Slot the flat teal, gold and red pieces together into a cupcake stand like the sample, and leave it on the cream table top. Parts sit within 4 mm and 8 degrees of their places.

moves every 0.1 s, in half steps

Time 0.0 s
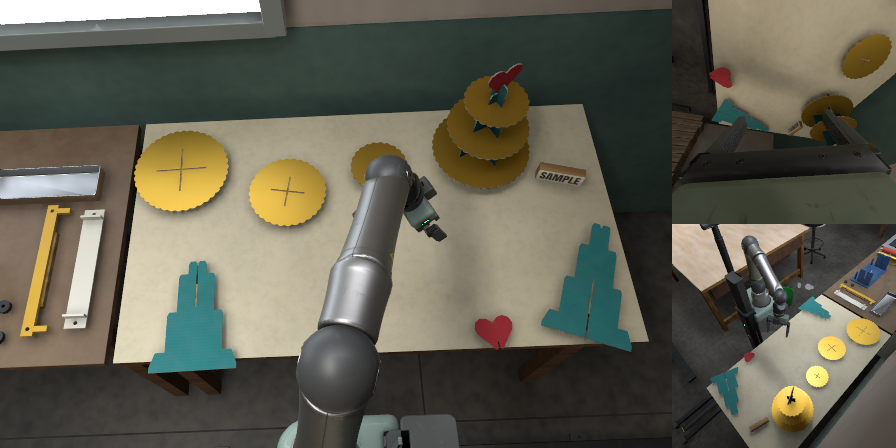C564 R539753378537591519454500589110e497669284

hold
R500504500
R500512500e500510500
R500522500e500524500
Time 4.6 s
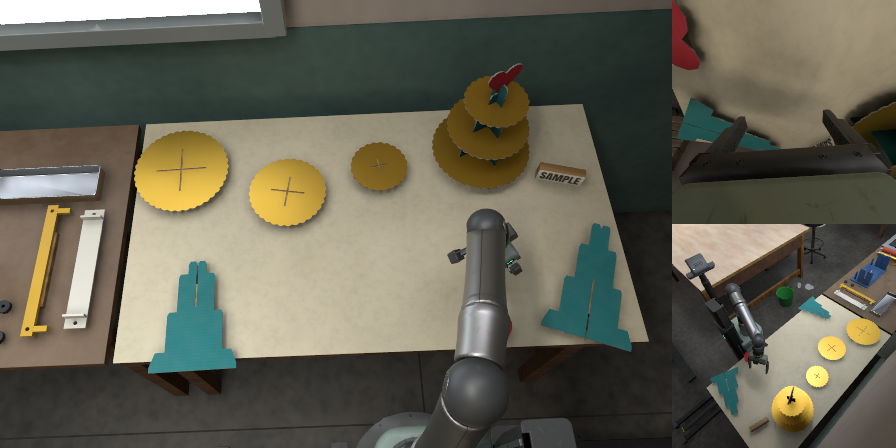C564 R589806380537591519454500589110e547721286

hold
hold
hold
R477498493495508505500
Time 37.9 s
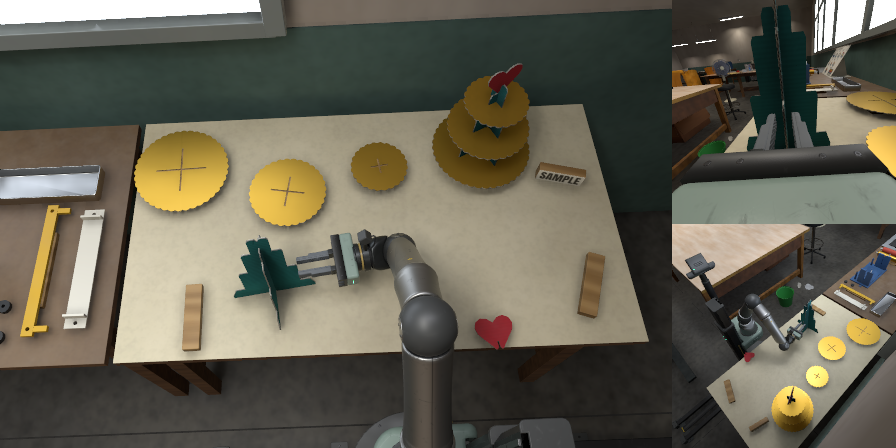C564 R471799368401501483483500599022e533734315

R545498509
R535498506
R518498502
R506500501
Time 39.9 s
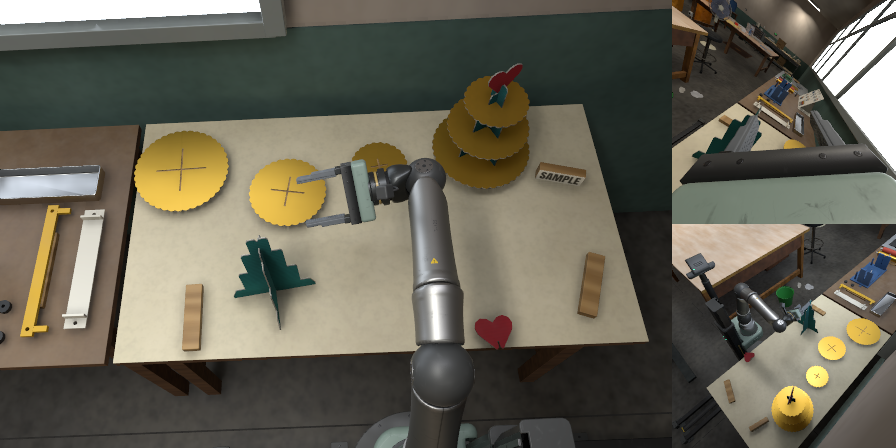C564 R478734375402512487482434573074e536723294

R500430484520500502500
R500446486516500502500
R501460488512500501500
R499480494506500501500
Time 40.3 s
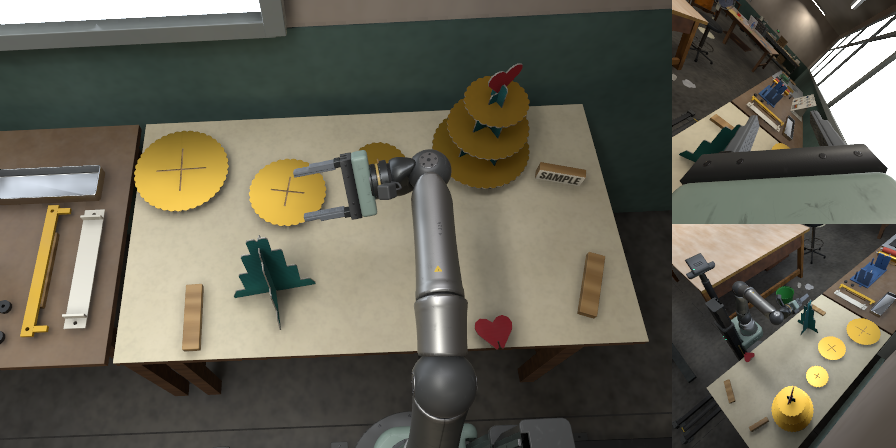C564 R479723372402513488483426565074e536722289

R500494500
R500500502500500500500
hold
B501500500
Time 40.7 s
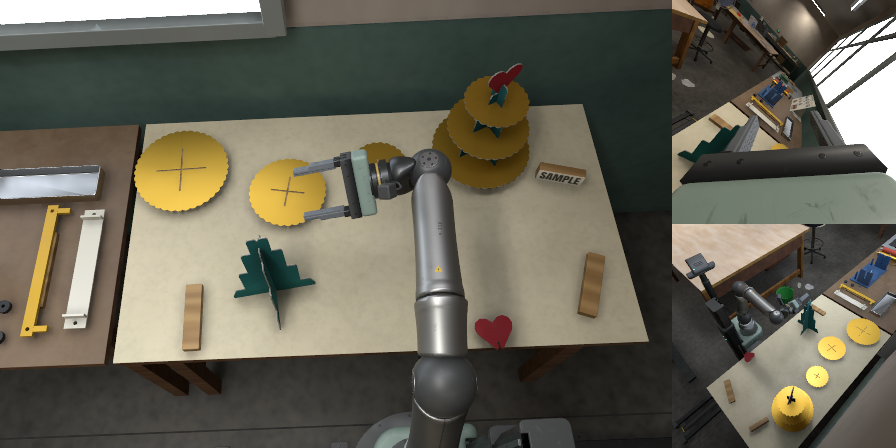C564 R479723373402512488483426565074e536722289

B508500500
B521500500
B535500500
B546500500
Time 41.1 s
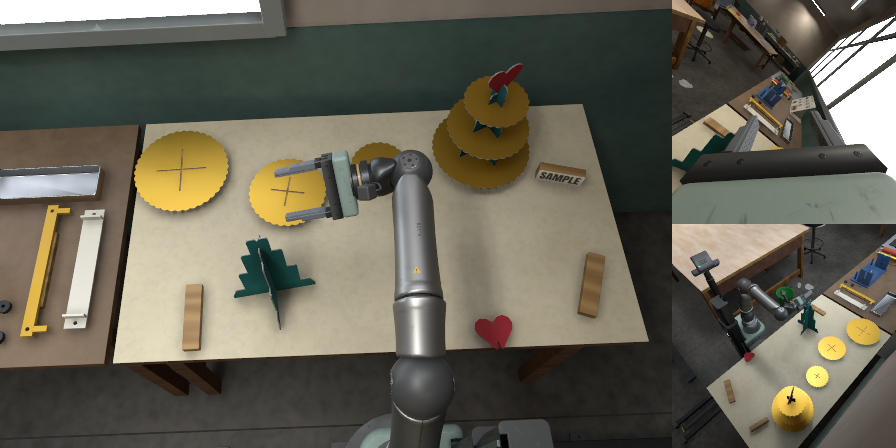C564 R468723372401512488483426565074e527722289

B553500500
B557499500
B558499500
B554500500
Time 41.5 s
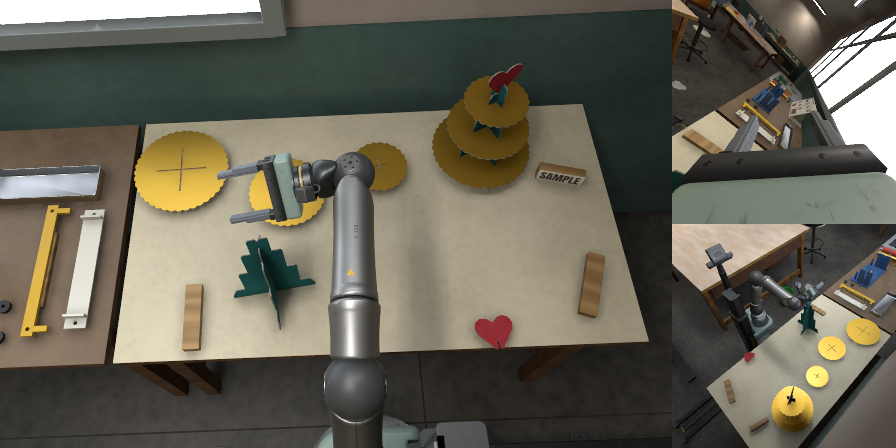C564 R442723371402512488483426565074e502722288

B546500500
B535500500
B522500500
B509500500
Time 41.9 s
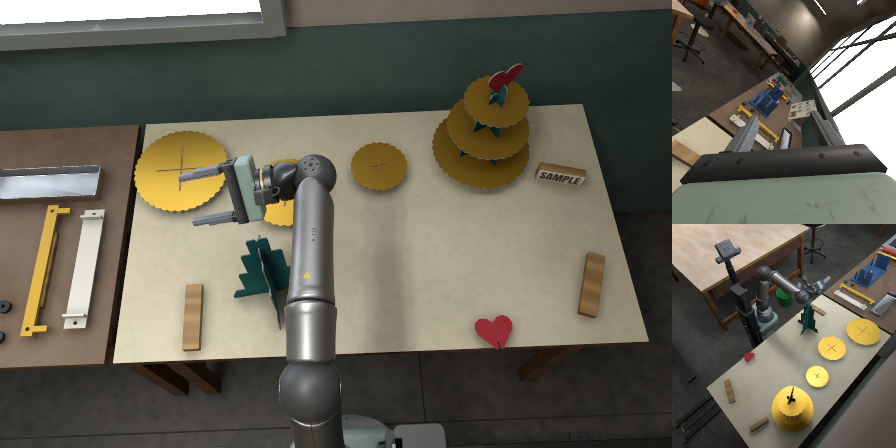C564 R428723371402512488483426565074e486722288

hold
hold
hold
hold
hold
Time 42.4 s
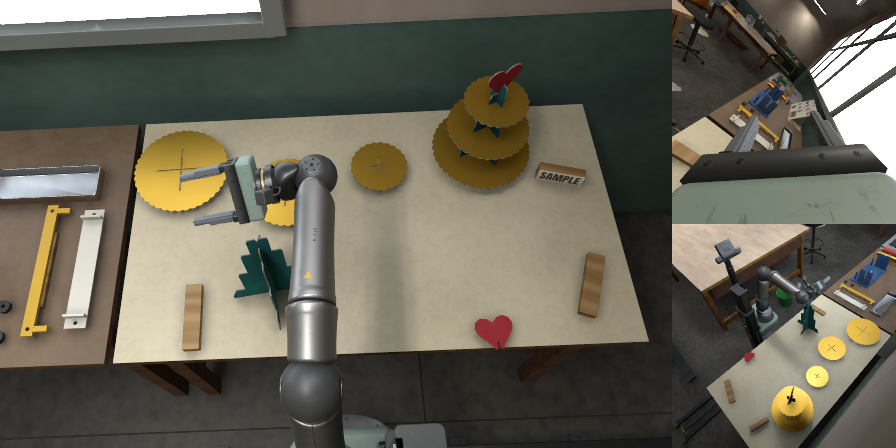C564 R429723371401512488483426565074e486722288

R480500498504510496500
R457500497507522493500
R441504495511530489500
R434514502514538486500
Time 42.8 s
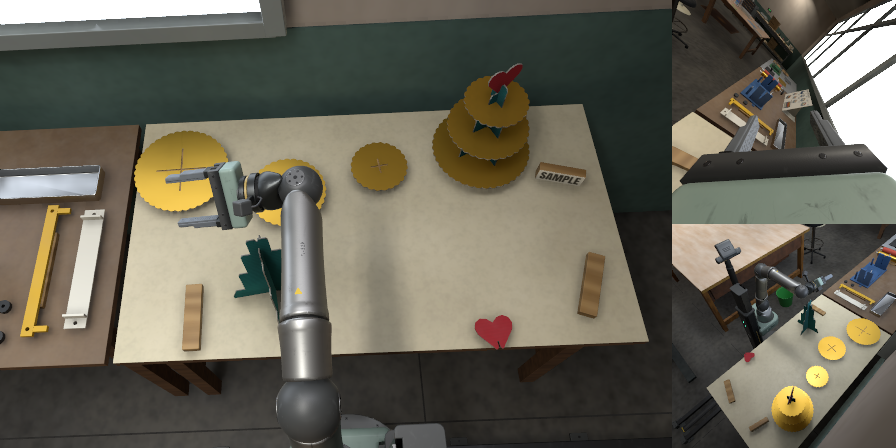C564 R422723371401516499487424563074e485720279

R428526506516544484500
R431538514516548482500
R434552524516550482500
R439562527518550482500
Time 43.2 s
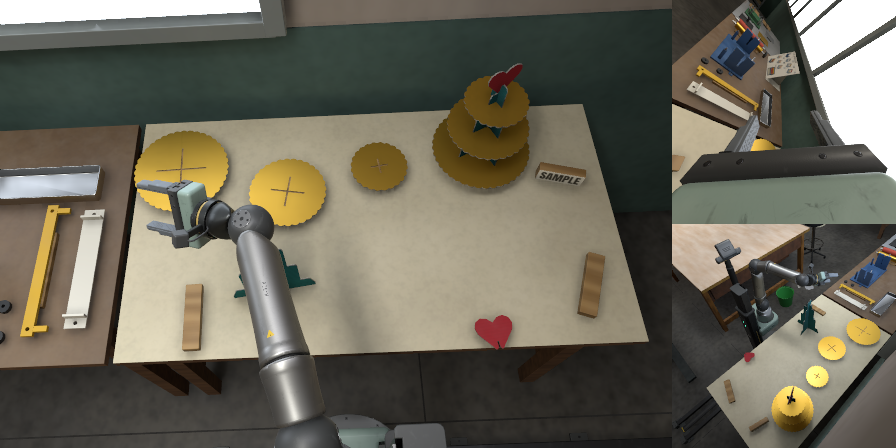C564 R405732374412527539499417555074e485718265

R446574535518550482500
R452578538516546484500
R469562530513534488500
R484540518507520493500
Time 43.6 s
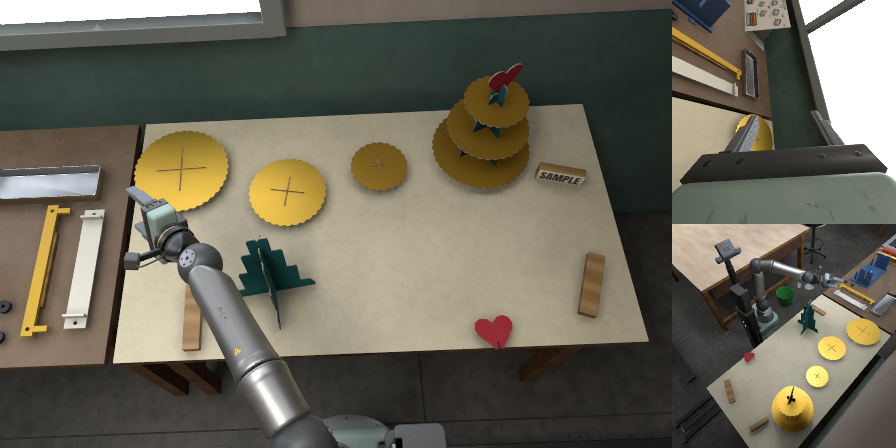C564 R395746381432529567505410544074e483718266

R491530513505514495500
R490528515504512496500
R491532513501512494500
R491530513503512494500
